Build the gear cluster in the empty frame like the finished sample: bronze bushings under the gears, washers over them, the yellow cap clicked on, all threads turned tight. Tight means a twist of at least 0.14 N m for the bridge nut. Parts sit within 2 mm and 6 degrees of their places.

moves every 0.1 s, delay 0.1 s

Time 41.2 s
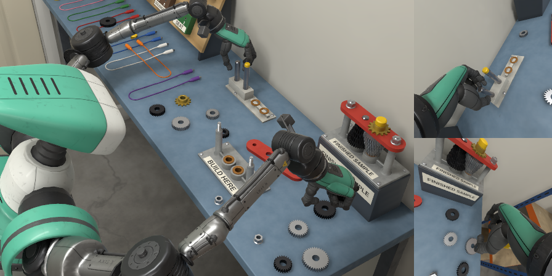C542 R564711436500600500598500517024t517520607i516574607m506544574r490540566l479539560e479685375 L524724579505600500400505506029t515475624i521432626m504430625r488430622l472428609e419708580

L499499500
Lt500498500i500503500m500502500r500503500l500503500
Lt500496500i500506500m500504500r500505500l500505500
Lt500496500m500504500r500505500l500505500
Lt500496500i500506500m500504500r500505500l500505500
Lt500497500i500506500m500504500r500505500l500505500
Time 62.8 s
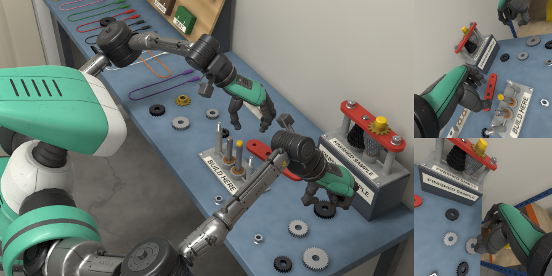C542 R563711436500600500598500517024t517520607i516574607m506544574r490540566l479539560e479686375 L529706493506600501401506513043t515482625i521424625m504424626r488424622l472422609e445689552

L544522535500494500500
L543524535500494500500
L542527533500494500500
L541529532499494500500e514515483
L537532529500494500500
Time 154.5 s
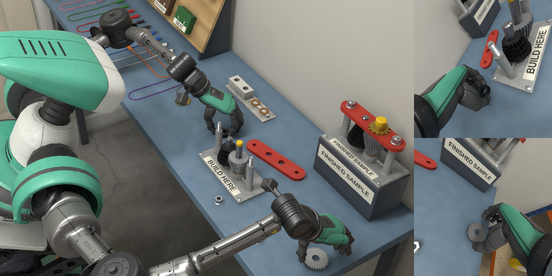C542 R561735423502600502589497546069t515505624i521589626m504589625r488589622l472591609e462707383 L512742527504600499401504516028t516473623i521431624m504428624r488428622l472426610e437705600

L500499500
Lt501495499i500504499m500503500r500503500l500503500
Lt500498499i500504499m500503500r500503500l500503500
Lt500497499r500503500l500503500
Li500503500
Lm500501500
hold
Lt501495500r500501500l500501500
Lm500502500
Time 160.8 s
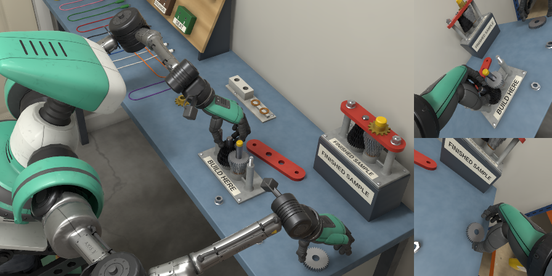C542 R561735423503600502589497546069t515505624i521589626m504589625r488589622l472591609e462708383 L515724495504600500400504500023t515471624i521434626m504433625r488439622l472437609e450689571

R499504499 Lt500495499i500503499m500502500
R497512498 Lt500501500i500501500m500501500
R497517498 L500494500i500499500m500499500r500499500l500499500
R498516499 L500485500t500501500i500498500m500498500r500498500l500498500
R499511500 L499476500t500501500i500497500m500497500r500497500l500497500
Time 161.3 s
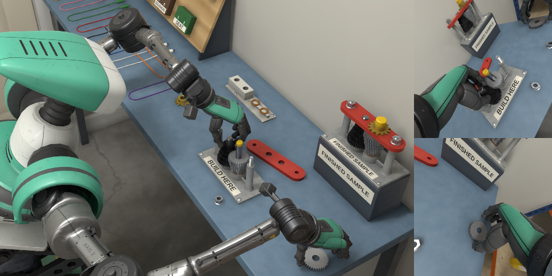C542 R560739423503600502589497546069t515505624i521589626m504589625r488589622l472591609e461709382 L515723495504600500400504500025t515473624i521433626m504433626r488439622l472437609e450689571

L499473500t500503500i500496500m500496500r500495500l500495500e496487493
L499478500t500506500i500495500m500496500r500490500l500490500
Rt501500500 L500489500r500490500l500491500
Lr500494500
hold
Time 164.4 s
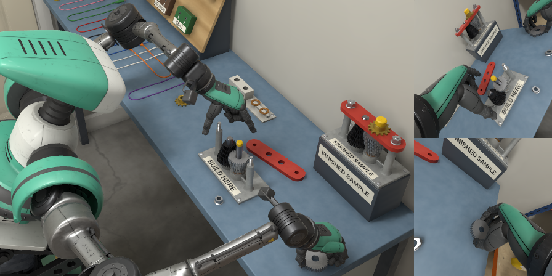C542 R560741423502600501589497546048t515514624i521577625m504577625r488571622l472573609e460709382 L515713495504600500400504500070t515511623i515394624m506456577r490460570l479462567e448685569

R499492501 L502496505500499500500t500490502i500505502r500499497l500500497
R497479504 L505488514t500485501i500511502m500500499
R493464512 L510487528500497500500t500486499i500511501
R486455523 L514494543500496501500t500490495i500511498
R480455533 L517504552500496501500t500491489i500511491
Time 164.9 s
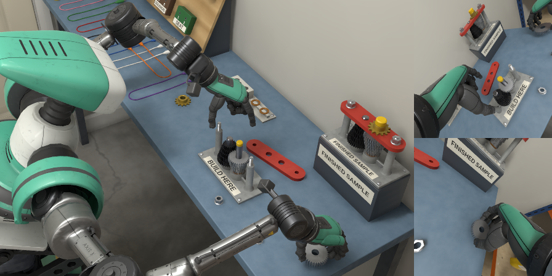C542 R559734425502600502589497546048t514514624i521577625m504578625r488571622l472573609e461708382 L517710501504600500400504498052t515498624i515405626m506456575r490460566l479461560e447685571

R476459539500501500500 L519511555500496500500t501489484i501513484e491511530
R474463541 L518515553500496500500t501490487i501511485e492512527
R473466542 L518518551500496500500i501509491e492513525
R473469543e506485510 L517520550500496500500i500503497e492514523
R472471545500501500500e507484512 L517523550500496500500t500498499
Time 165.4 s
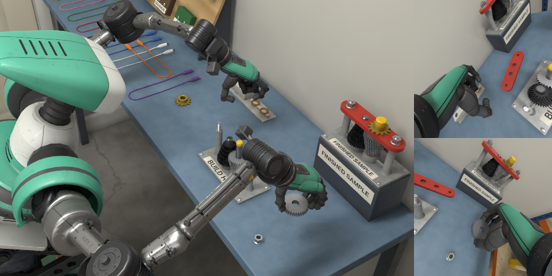C542 R547714443503600502589497545048t514514624i521577625m504578626r488571622l472573609e461700385 L526715527503600500400503491028t516483607i516424608m506456574r490460566l479461560e444691585

R471474546e508483514 L517526549500496500500t500497499i500502499m500500499r500500499
R471473546500501500500 L517528547501496500500t500498500i500502500m500500499
R470476546 L514530541501496500500
R470478547500501500500t502515498 L511531534500497500500t500497500i500503500m500500498r500500498l500500498
R472481546 L508528524500498500500t500501500i500501500m500500501r500500501l500501500
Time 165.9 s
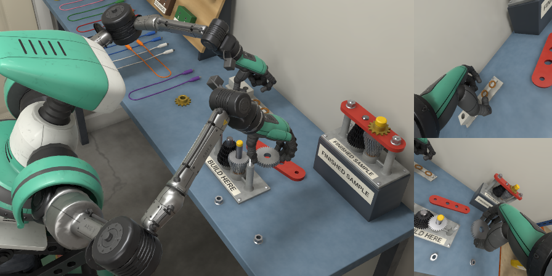C542 R534702464503600501590497543048t514514624i521577625m504578626r488571622l472573609e465690392 L534727549502600500401502485023t516480606i516426607m506456574r490460566l479461560e440699594

R474484542 L504521513t500501500i500499500r500500501l500500501
R479490532 L501513505
R485497521 L500505501
R492501512
Re503501503
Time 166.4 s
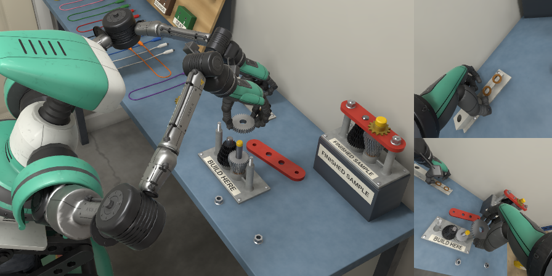C542 R521695485503600501590497543048t515514624i521577625m504577625r488571622l472573609e466681401 L537738558502600500402502482024t516480606i517426607m506456574r490460566l478461560e439704597

R499500501 Lt500499500
hold
R499498499500501500500
hold
R500499500
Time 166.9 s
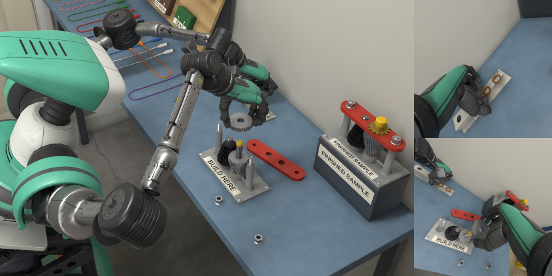C542 R520696487503600501590497543048t515514624i521577625m504578625r488571622l472573609e467681402 L537738558502600501402502482023t516480606i517426607m506456574r490460566l478461560e439704597

hold
Rt499515498
hold
hold
hold
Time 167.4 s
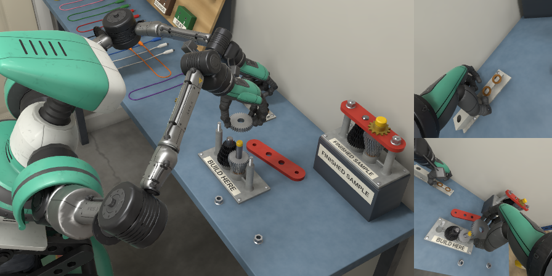C542 R520696487503600501591497542048t514514624i521577625m504578626r488571622l472573609e467681402 L537738558502600501402502482023t516479606i517426607m506456574r490460566l478461560e439704597

R499508500
R499518500
R500525500500500501500
R500525500
R500522500
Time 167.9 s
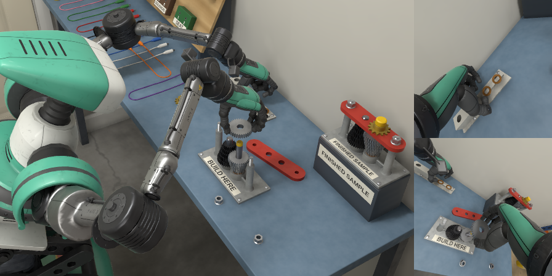C542 R520702487502600501591497542048t514514624i521577625m504578626r488571622l472573609e467683400 L537738558502600501402502482023t516479606i517426607m506456574r490460566l478461560e439704597

R499517500
R500513499
R500510500t502515498i500492499m501493498
R499505500
R499501500
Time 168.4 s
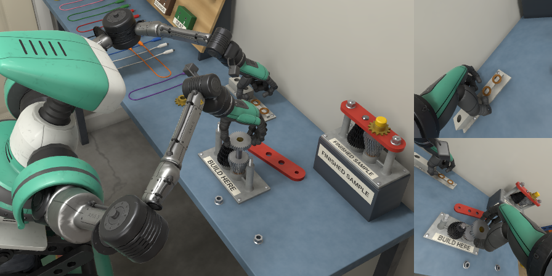C542 R520711487502600501591498542048t514514624i521577625m504578626r488571622l472573609e467686398 L537738558502600501402502482023t516479606i517426607m506456574r490460566l478461560e439704597

hold
hold
R500512500
R500524500e503511495
R500528500
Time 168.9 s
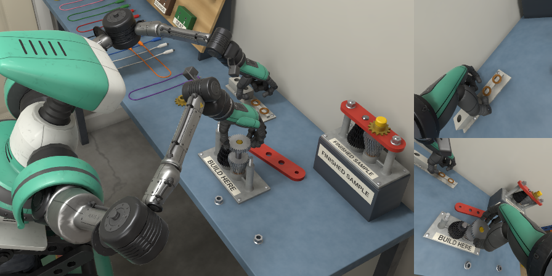C542 R520715487502600501591498542048t515514624i521577625m504577625r488571622l472573609e467686398 L537738558502600501402502482023t516479606i517426607m506456574r490460566l478461560e439704597

R500521500
R499511500
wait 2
R500499500
hold
R500500500t500508499i500496499m500496499 L500503500
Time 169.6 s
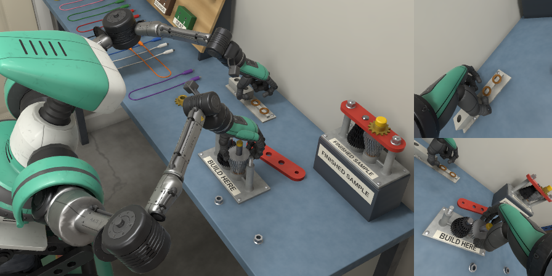C542 R520722487502600501591498542048t515514624i521577625m504577625r488571622l472573609e468690396 L537738558502600501402502482023t516479606i517426607m506456574r490460566l478461560e439704597

Rt500501500i500500501m500499500 L500508500
R499495500t500499500i500501500m500501500r500501500l500501500 L499512500
R499486500t500499500i500502500m500502500r500502500l500502500 L499511500e500502501
R500477500t500498500i500502500m500502500r500503500l500503500 L500507500e498498501
R500470500t500497500i500504500m500504500r500506500l500506500 Le499498500
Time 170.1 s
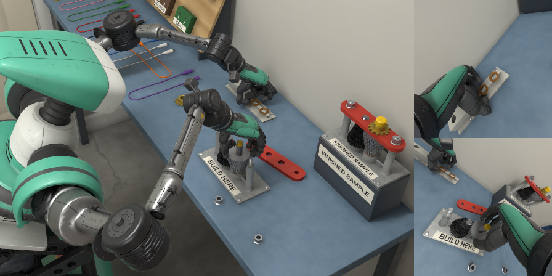C542 R520719487502600501591498542052t515512624i521579626m504579625r488572622l472574609e468689396 L537743558502600501402502482023t516479606i517426607m506456574r490460566l478461560e439706598

R500469500t500494500i500507500m500507500r500513500l500514500
R500472500t500496500r500513500
R499481500
R499491500
hold
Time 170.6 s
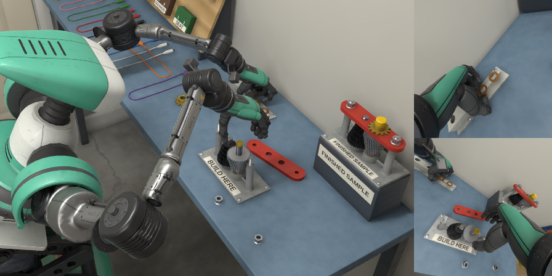C542 R520707487502600501591498542064t515507624i522586626m504586625r488587622l472588609e467684399 L537743558502600500402502482023t516479606i517426607m506456574r490460566l478461560e439705598

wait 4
L499499500
hold
hold
L500499500
hold
hold
Lt501495500i500505500
Lt501489500i501511500
Lt500498500i500501500m500500499r500500499l500500499
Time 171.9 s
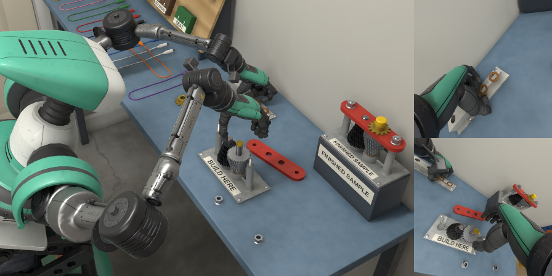C542 R520707487502600501591498542064t515507624i522586626m504586625r488587622l472588609e467684399 L537743558502600501402502482022t516478606i517427607m506456574r490460566l478461560e439705598

Lt500498499i500502499m500500497r500500497l501500497
Lt500501500i500504500m499500500r499500500l501500500
Lt501499500i501504500m500500501r500500501
Lt501497501i501504501
Lt501496500i500500501
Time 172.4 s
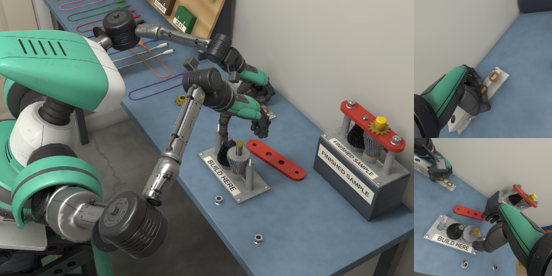C542 R520707487502600501591498542064t515507624i522586626m504586625r488587622l472588609e467684399 L537743558502600501402502482012t517473606i518435608m506457573r490460565l479461559e439705598

Lt500500499i500501500
Lt500498498i500503498m500500498r500500499l500500499
Lt500498498i501505497m500500497r500500497l500500497
Lt500496499m500500497
Lm500500497r500500497l501500497
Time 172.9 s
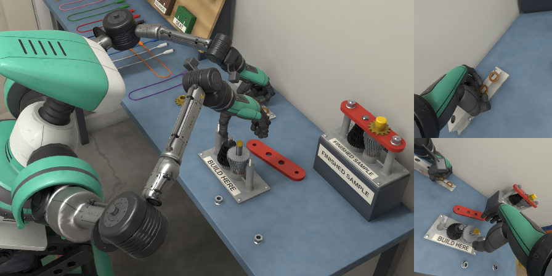C542 R520707487502600501591498542064t515507624i522586626m504586625r488587622l472588609e467684399 L537743558502600501402502482012t517473606i518435608m506456572r490460565l479461558e439705598

Lm500500497r500500497
Lm500500497r500500497l500500498
Lm500500497r500500497l500500498
hold
Li500505499m500500497r500499498l500499498
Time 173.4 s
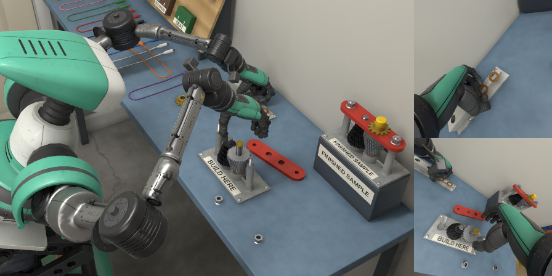C542 R520707487502600501591498542064t515507624i522586626m504586625r488587622l472588609e467684399 L537743558502600501402502482012t517473607i518435608m506456568r490460560l479461555e439705598

Rt500498500i500503500m500501500r500499499
Rt500492501i501509501m500506501r500483495l501493501
Rt500486500i501514500m501513501r501461478l504470497 Lm500499499r499499499l500499499
Rt500484498i502513499m502517500r502459459l507451475
Ri501510498m502514499r503473456l505461455
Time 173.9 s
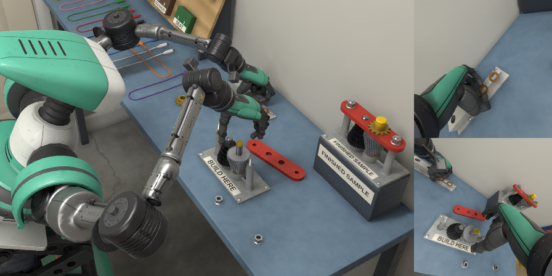C542 R520707487502600501591498542086t515496625i522598626m505596627r488556608l475567609e467684399 L537743558502600501402502482012t517473607i517435608m506456564r490459558l478459552e439705598

Rr501491471l502484457
Rl500500477
Rt500499500r500500497l500502493
Rr500500498l500501497
Rr500500498l500500498
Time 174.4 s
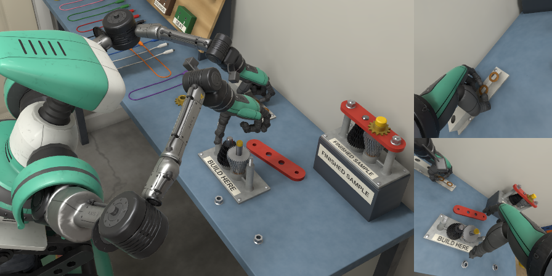C542 R520707487502600501591498542096t515488623i523606624m506607625r490540570l478539561e467684399 L537743558502600501402502482012t517473607i517435608m506455564r490458558l478459552e439705598

R501498499r500500498 L499498500
R504490493r500500498 L498487496
R509482485 L497474491500501500500
R517480473e499505495 L492465477500504500500
R524484464500499501500r500501499 L487464465500506500500
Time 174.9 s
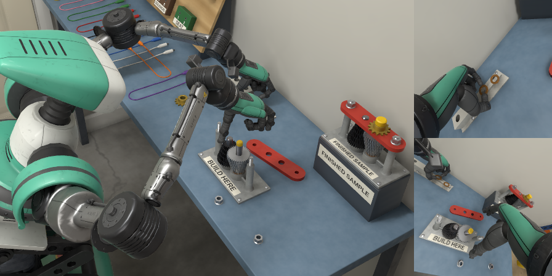C542 R523702483502600501591498542096t515488623i523606624m506607625r490540567l478539560e467684399 L536736556502600500401502483012t517473607i517435608m506455564r490458558l478459552e440703597

R527491461 L484468456500507500500
R525497464499500501500 L484471453500507500500e506484485
R518503474 L482475451500508500500e507484483
R511507483 L482477450500509500500e507484481
R505506492 L481480449500509500500
